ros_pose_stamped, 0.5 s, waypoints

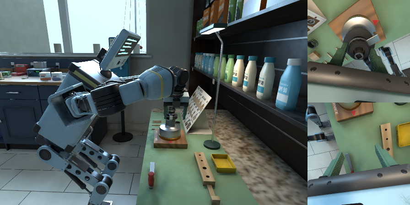R 551 -244 258, 0 27 -96, 100 -1 0, 78. L 547 -2 208, -1 0 -100, -70 -72 1, 55. Base. Camera 480 -1055 559, -3 96 -28, 100 4 1
right_pose: {position: {x: 0.5512, y: -0.2444, z: 0.2582}, orientation: {x: -0.703, y: -0.698, z: -0.096, w: 0.097}}
right_gripper: {position: 0.0777}
left_pose: {position: {x: 0.5470, y: -0.0015, z: 0.2081}, orientation: {x: 0.926, y: -0.377, z: -0.002, w: 0.003}}
left_gripper: {position: 0.0545}
base: {forward: 0.0000, left: 0.0000, turn_left: 0.000}

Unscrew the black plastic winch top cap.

right_pose: {position: {x: 0.5518, y: -0.2439, z: 0.2608}, orientation: {x: -0.703, y: -0.698, z: -0.098, w: 0.097}}
left_pose: {position: {x: 0.5476, y: -0.0012, z: 0.2108}, orientation: {x: 0.954, y: -0.299, z: 0.000, w: 0.002}}
left_gripper: {position: 0.0388}
base: {forward: 0.0002, left: 0.0000, turn_left: 0.000}
